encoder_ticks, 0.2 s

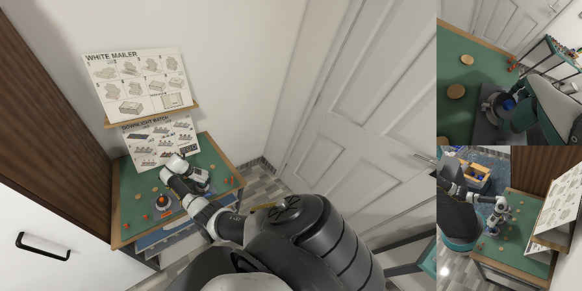R joints 30 -2 57 -31 -110 125, 453 -310 54, 0 0 -100, -62 -78 0, 36, tips 15 12 124, 15 80 125, 7 45 63, -10 43 56, -22 42 51. Torso joints 443. Base. Head -43 42. Camera 53 -60 753, 54 -51 -67, -68 -73 0
2389,2026,2702,1690,796,3470,36,15,12,124,15,80,125,7,45,63,-10,43,56,-22,42,51,443,0,0,2048,1560,2525

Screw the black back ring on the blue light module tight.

2387,2025,2708,1688,795,3462,33,14,11,124,15,80,125,7,45,64,-10,43,55,-21,42,51,443,0,0,2048,1561,2525
